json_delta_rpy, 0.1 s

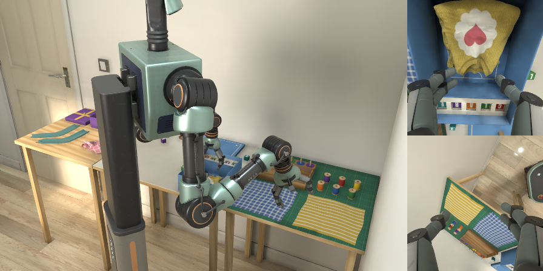R 434 -269 1049, 42 0 -91, -85 34 -40, 92, tips 0 -55 146, 12 54 147, -12 54 147. L 381 287 898, -1 0 -100, -61 80 1, 70, tips 0 46 146, 12 -42 146, -12 -41 147. Base. Camera -313 -1114 1819, 38 81 -44, 91 -42 0

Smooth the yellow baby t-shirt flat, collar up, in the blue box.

{"left": {"position": {"x": 1.1, "y": 1.5, "z": -4.6}, "grip": 0.48}}
